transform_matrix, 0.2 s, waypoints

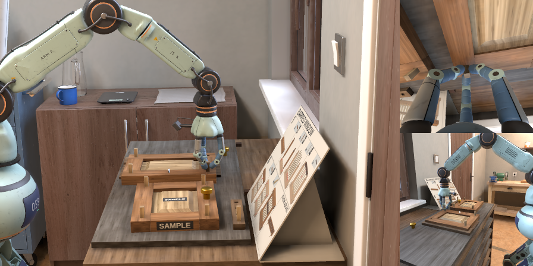R 550 123 72, 0 1 -100, 65 76 0, 9, tips 0 -13 147, 12 7 146, -11 6 147. Base. Camera 533 -1755 672, 0 97 -26, 100 0 -2
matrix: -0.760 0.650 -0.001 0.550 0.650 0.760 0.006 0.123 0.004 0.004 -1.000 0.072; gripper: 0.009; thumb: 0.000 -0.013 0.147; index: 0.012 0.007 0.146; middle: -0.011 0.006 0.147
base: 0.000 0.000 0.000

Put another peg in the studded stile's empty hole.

matrix: -0.760 0.650 0.000 0.550 0.650 0.760 0.006 0.123 0.004 0.004 -1.000 0.073; gripper: 0.000; thumb: 0.000 -0.010 0.145; index: 0.010 0.005 0.145; middle: -0.008 0.004 0.145
